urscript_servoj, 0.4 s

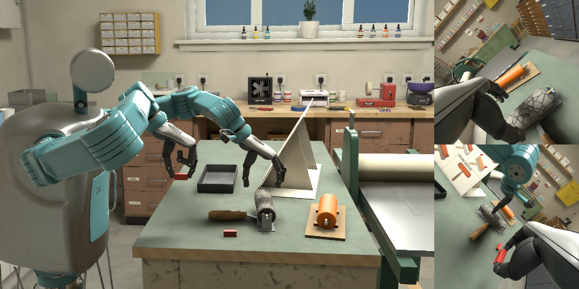R joints 126 45 -78 138 -96 98 -89, 412 -140 162, 0 0 -100, 100 1 0, 18, tips 16 23 124, 15 66 126, 7 45 62. L joints 118 2 -97 71 72 -77 73, 625 -40 104, -1 0 -100, -100 -1 1, 72, tips 15 -3 125, 21 -91 126, 4 -91 125. Torso joints 201. Base. Camera 551 -1309 511, -4 97 -23, 100 4 -1
servoj([2.1991, 0.7780, -1.3694, 2.4064, -1.6679, 1.7141, -1.5454]) # right
rq_move(207) # right
set_thumb([0.016, 0.023, 0.124]) # right
set_index([0.015, 0.066, 0.126]) # right
set_middle([0.007, 0.045, 0.062]) # right
servoj([2.0644, 0.0346, -1.6844, 1.2448, 1.2481, -1.3492, 1.2759]) # left
rq_move(62) # left
set_thumb([0.015, -0.003, 0.125]) # left
set_index([0.021, -0.091, 0.126]) # left
set_middle([0.004, -0.091, 0.125]) # left
set_torso([0.201])
set_base([0.000, 0.000, 0.0000])

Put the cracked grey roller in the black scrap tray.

servoj([2.1985, 0.7790, -1.3690, 2.4064, -1.6680, 1.7130, -1.5460]) # right
rq_move(247) # right
set_thumb([0.016, 0.035, 0.122]) # right
set_index([0.017, 0.052, 0.122]) # right
servoj([2.0395, -0.0200, -1.6879, 1.1615, 1.2300, -1.3257, 1.2578]) # left
rq_move(61) # left
set_base([0.000, 0.000, 0.0001])
